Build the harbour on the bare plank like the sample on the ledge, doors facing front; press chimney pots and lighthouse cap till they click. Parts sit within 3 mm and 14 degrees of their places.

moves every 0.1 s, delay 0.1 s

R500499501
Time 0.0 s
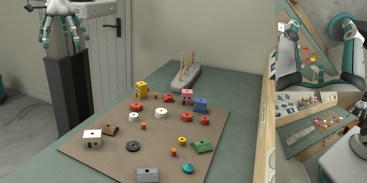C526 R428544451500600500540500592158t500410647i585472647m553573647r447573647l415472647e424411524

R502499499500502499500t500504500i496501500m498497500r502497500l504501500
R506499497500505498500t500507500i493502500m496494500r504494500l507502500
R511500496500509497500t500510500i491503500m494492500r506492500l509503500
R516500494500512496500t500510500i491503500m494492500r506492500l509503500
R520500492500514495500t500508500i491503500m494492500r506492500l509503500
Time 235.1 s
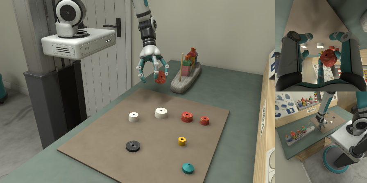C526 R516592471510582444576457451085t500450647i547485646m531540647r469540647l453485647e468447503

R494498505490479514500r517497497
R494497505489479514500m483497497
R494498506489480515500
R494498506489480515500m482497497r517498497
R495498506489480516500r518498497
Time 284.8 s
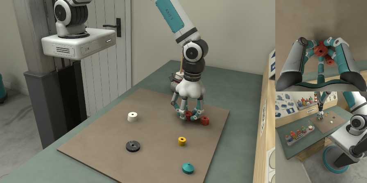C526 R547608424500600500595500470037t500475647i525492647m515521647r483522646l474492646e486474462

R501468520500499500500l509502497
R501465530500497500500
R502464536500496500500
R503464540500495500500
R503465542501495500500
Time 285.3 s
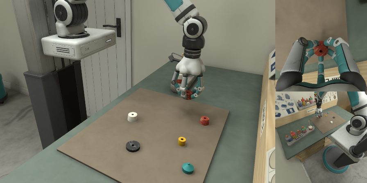C526 R548591438500600500597499474037t500475647i525492647m515521646r483522646l474492647e480462471

R502466543501495501500
R502468543501495501500
R503470543500495500500
R503470544500495500500
R503472545501494500500
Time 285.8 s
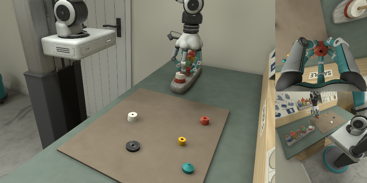C526 R550574461500600499599500483037t500475647i525492647m515521646r483522646l474492647e472452484

R503473546501494500500
R503475547501495500500
R503478547501495500500
R502484545500495500500
R502490540500496500500
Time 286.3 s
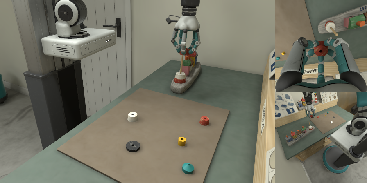C526 R552561486500600500600500493037t500475647i525492647m515521646r483522646l474492647e466446495

R501498531501497500500
R501505521501498500500
R500507512501498500500
R499505505
R498502501
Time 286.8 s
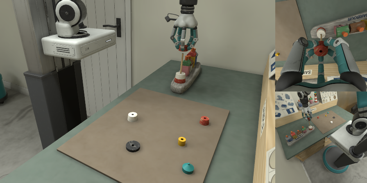C526 R553562499500600500600500498037t500475647i525492647m515521646r483522646l474492647e466446500

hold
hold
R499499499i491501496
hold
hold
hold
R499499499
hold
hold
R498499499
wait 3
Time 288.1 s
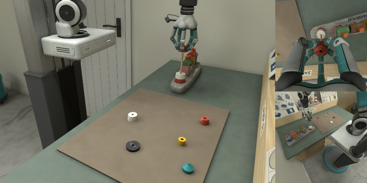C526 R553563499500600501600500498037t500475647i525492647m515521646r483522646l474492647e467446500

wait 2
R499502500
R499505500499500501500
R499508500i491502496m496494497r504495498l510501496
R499510500
R499513499
R499517499
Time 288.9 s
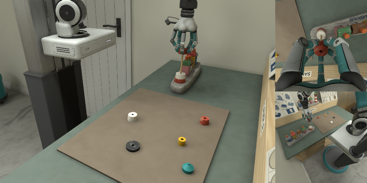C526 R554566499499600500600501498037t500475647i525492647m515521646r483522646l474491647e469448500

R499521500
R498525500
R498529499
R498530499
R499527500
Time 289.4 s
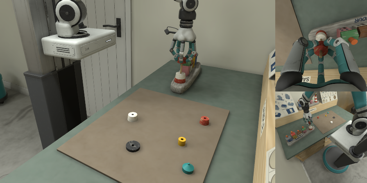C526 R553579499498600500600502498037t500475647i525492647m515521646r483522646l474491647e475452500

R499523500
R499517500
R498512499
R499507499
R499504499
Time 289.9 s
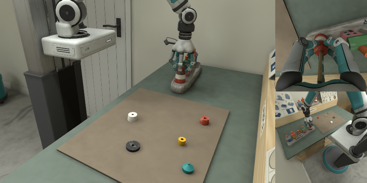C526 R553591499499600500600501498037t500475647i525492647m515521646r483522646l474491647e481457500

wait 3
R499500500t500503498i496501498m498497499r502497499l505501498
Rt500499500i499500500m500499500r500499500l501500500
Ri501500500m500501500r500501500l499500500
Rm500501500r500501500
Rt500499500i501500500m501501500r500501500l499500500
Rm501501500r499501500l499499500
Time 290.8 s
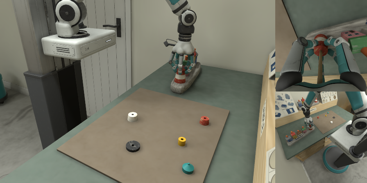C526 R554592499499600500600501498040t500473647i527491647m516522647r482523647l472491647e482457500

Rt500495500i505498500m503504500r497504500l495498500
Rt500493500i506498500m504505500r496506500l495498500
R498499499t500495500m503504500r498504500
Ri502499500l499500500
Rr501500500
hold
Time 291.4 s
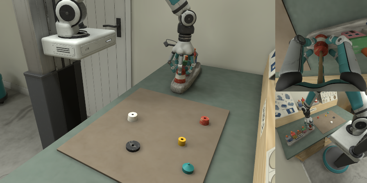C526 R553592499499600500600501498052t500466647i532489647m520527647r480528647l467489647e482457500

R499498500
R499491500
R499482500
R498472499
R498463499
R499453499
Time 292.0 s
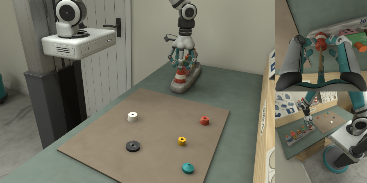C526 R553584499499600500600501498052t500466647i532489647m520527647r480528647l467490647e478454500

R498448499
R494453493
R488463486t500502500i498501500m499498500r501498500l503501500
R480476475t500503499i496502499m497497499r502497499l505501499
R473488466500499500500t500507498i491503497m494493497r505493497l509503497
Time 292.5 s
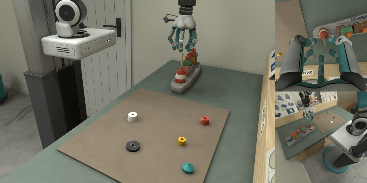C526 R550561495499600500600501498050t500467647i532490647m519526647r481527647l469490647e465446499

R467500459t500501500i499500500m499500500r500499500l501500500
R465508456500498500500m501502501r499501501l498499501
R464514456500498500500
R465518457500498500500
R465520458500498500500l499500500
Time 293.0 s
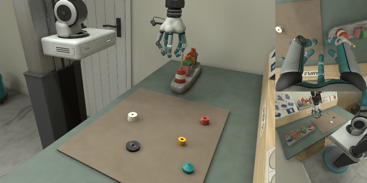C526 R533564473499600500600501501046t500469647i529490647m518525647r482525646l471490647e454441493

R466521458499498500500
R466523459499498500500
R467524459499497500500
R467525459
R467525460500498500500
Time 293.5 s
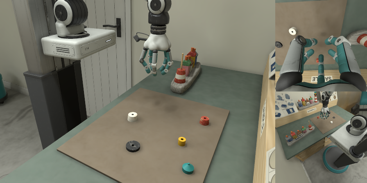C526 R516577451500600500600500506047t500469647i530490647m518526647r482525646l470490647e453441486

R467526460500498500500
R468526461499498500500
R470525464499498500500
R473522467499498500500
R478518474499498500500
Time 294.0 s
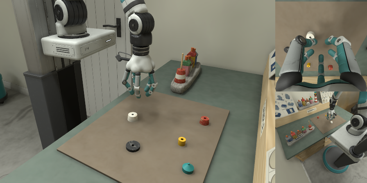C526 R500591431500600501600500509047t500469647i530490647m518526647r482525646l470490647e455446473

R484513481
R490508488
R494504493
hold
hold
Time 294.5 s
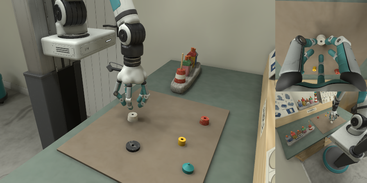C526 R494596423500600500599500511047t500469647i530490647m518526647r482525646l470490647e455449465

hold
R499499500
R499500500
R499505500
R499511501500499500500
R500517501
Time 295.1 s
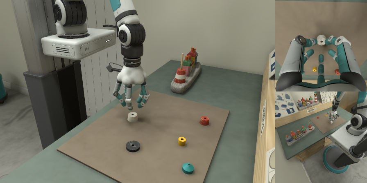C526 R494597423500600500599500511047t500469647i530490647m518526647r482525646l470490647e456450465

R500521501
R499522501
R499521501t500502500i498501500m499498500r501499500l502501500
R499516501t500505500i495502500m497496500r503496500l505502500
R499510500t500505500i495502500m497495500l505502500
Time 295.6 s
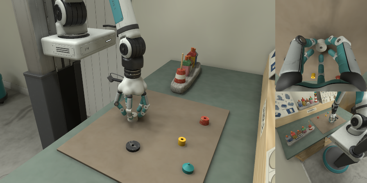C526 R494608423500600500599500512046t500469647i529490647m518525647r482525647l470490647e461456459

R499504500t500505500i495502500m497495500r503496500l505502500
Rt500505500i495502500m497495500r503496500l506502500
Rt500505500i495502500m497495500r503496500l506501500
Rt500500499i499500500m500500499r500500499l506502500
Rt500504498i495502497m496495497r503496497l505501497
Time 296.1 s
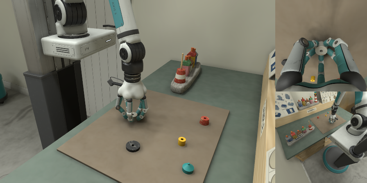C526 R494611423500600500599500512034t500476648i523493648m515520648r485521647l477493648e463457457

Rt500507497i491503495m494491495r505492496l508503495
Rt500505498i493502497m495494497r504495498l505502496
Rm496494497
Rr503495498
R500499501l506502497
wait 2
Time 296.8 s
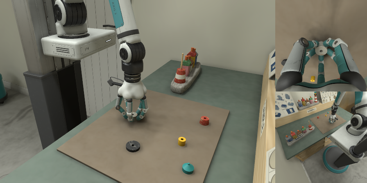C526 R494611423500600500599500512033t500476647i522493647m514520647r485520647l478493647e463457457

Rt500505498
Ri494503497m496493497r504494497l507502497
R499493501
R500483501i493503497
R504472506
R510464514
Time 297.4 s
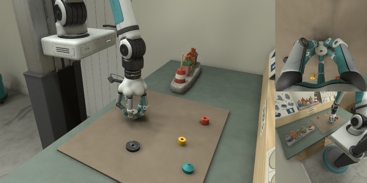C526 R494606424500600500599500512033t500476647i522493647m514520647r485520646l478493647e461455459

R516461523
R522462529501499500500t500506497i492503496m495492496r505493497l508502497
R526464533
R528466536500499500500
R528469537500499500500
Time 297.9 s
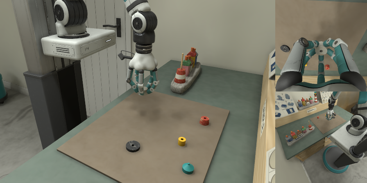C526 R505587438500600500599500513033t500476646i522493647m514520647r485520647l478493647e455445475

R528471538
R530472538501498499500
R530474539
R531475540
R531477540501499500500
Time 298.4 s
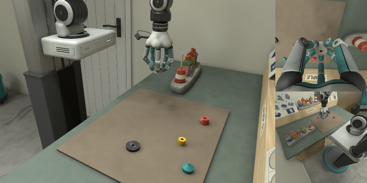C526 R521572458500600500599500515033t500476646i522493647m514520647r485520647l478493647e452441487

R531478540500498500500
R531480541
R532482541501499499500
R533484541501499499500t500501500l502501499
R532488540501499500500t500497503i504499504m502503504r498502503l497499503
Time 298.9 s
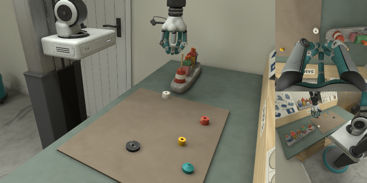C526 R539562481500600499599500517018t500482644i515496643m509512643r490514644l485495644e455441494

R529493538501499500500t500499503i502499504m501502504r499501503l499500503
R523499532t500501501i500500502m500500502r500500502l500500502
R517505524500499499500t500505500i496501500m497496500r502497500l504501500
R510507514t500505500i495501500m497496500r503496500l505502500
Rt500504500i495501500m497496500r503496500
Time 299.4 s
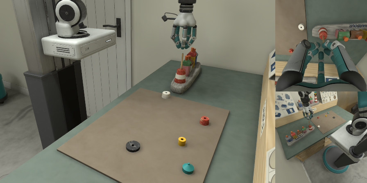C526 R552561498500600499598500519017t500483646i515495647m509512647r490514646l486495646e464445499

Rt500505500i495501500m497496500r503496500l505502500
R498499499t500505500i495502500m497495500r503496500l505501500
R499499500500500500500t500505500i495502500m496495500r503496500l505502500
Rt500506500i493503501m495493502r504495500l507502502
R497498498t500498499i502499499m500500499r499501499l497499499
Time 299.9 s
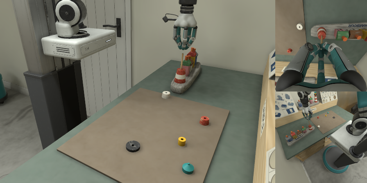C526 R553562498500600499598500519007t500488648i511496649m506509649r493510648l490497649e466446500

R493496493t500494498i506498497m504505497r497504498l494498497
R489497486t500491498i509497497m507509497r495507498l490496496
R484503479500499500500t500490500i511497499m508510499r494508500l488496499
R479511473500498500500t500489500i512497500m508511500r493509500l488496500
R475519468500496500500t500489500i512497500m507510500r493510500l488496500
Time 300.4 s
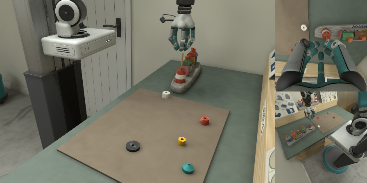C526 R549562493500600499598500519024t500480647i518494646m511515647r488516647l482494647e463445498

R474526466500496500500
R475532468500496500500i505498500
R478536472500496500500
R482539477500496500500
R486539482500496500500
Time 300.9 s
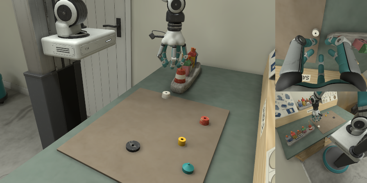C526 R536579476500600500596500527047t500469647i530490646m518525647r482525647l470490647e463445492

R489535487500497500500
R493528493500498499500
R496519496
R497512498500499500500
R498507499
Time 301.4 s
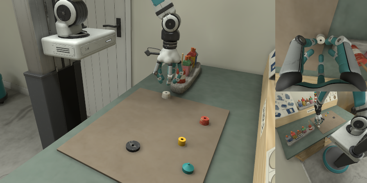C526 R533594471500600500595500531047t500469647i530490646m518525647r481526647l470490647e472451487

R499503500
hold
hold
hold
R499505499
R499512499
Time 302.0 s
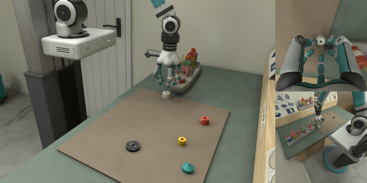C526 R533596471500600500595500532047t500469647i530490646m518525647r481526647l470490647e473452487

R499518499
R499521499
R499523500
R499521500t500502500i499500500m499498500r501498500l502501500
R499516500t500505500i496501500m497495500r503496500l505502500
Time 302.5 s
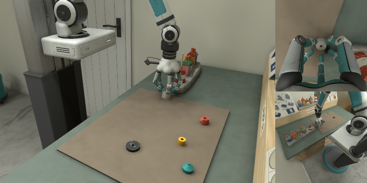C526 R533606471500600501595500531047t500469647i530490646m518525647r481526647l470490647e480457485

R498510499t500505500r503496500
R498504499t500505500i496502500m496495500r503496500l505502500
R499500500t500505500i496502500m496495500r503496500l505501500
R499499500t500503500i496502500m499499500r503496500l505501500
Rt500499500i496501500r503496500l500500499
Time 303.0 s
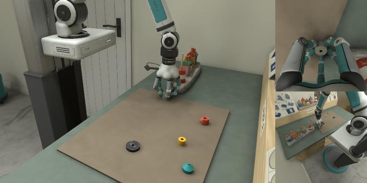C526 R533611471500600500595500531035t500475647i525492646m515520648r485521647l476492647e483460484

Ri495501500r500499499l500500499
Rt500504499i497500499m496495498r502497498l505502498
Rt500508497i494502497m494492496r505493496l510504497
Rt500507498i496502497m495494497r504495497l508503497
R499494500t500505498
R499484500m495494497
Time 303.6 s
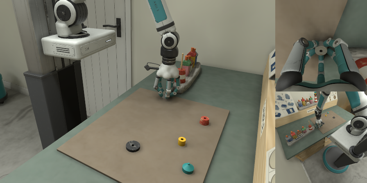C526 R533611471500600500595500531032t500476647i523493646m515520647r486519647l477492647e483460484

R500473501i495501498
R501463502
R504456506500499500500
R507452510500498500500t500506497m495493496r504494497l507502497
R510451514500498500500i494502497m494492496l508503497
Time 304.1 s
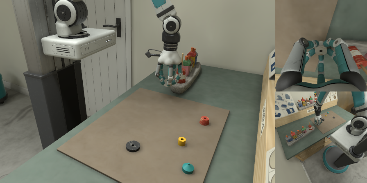C526 R534594473500600500595500532032t500476647i523493646m515520647r486519647l477492647e474452487

R512451517500498500500t500507497i493502497r505493497l509503496
R515453520500498500500
R516456523500498501500
R519459525501498501500
R521464528501498500500
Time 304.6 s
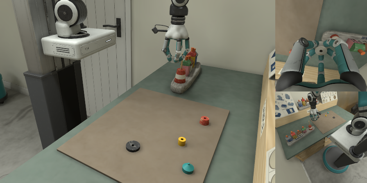C526 R542569484500600500593501536032t500476647i522493646m515520647r486519647l477492647e462445494

R520471528
R518481527500498500500
R515494522
R511506515
R506511508
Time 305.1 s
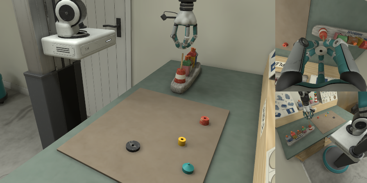C526 R552559497499600500592501539032t500476647i522493646m515520647r486519647l477492647e464445499

R502508503
R499504501501499499500
hold
hold
R499499499500500500500
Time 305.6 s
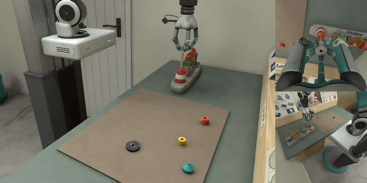C526 R553563499500600501592500539032t500476647i522493646m515520647r486519647l477492647e467446500

hold
hold
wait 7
R498502499m493492496r504492496
R498505499
R498509499
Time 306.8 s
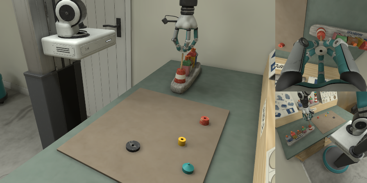C526 R553564499500600501592500539032t500476647i522493646m514520647r486519647l477492647e467447500

R499511500
R499515500
R498519499
R498523499
R498526499
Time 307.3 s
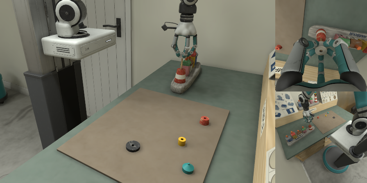C526 R554572499500600501592500539032t500476647i522493646m514520647r486519647l477492647e471449500

R498527499
R499524499
R499518499
R498513499
R498508499
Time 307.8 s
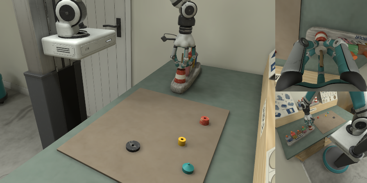C526 R554584499500600501592500539032t500476647i523493646m514520647r486519647l477492647e477453500

R498505499
R499502499
hold
hold
R499500499t500505498i494501498m495494497r504495497l506503498
Rt500502499i498500499m498498499r501498499l502501499
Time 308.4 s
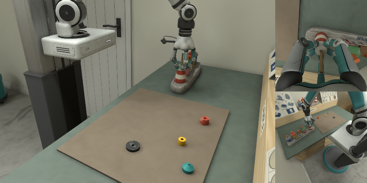C526 R554587499500600501592500539032t500476647i523493646m514520647r486519647l477492647e479455500

Rt500499500i501500500m500501500r499500500l499500500
Rr499500500
Rt500499500m500501500r499501500l499500500
Rt500499500i501500500l499500500
Rt500497500i503499500m502502500r498503500l497499500
Rt500494500i506497500m504505499r496505500l494498500
R498499500t500496500l495499500
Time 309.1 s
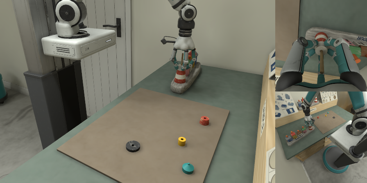C526 R554587499500600501592500539039t500472647i526492647m516523648r484521647l474491647e479455499

Ri502499500m502502499r498503500
hold
hold
R499490499m499499500
R499480499
R499468500
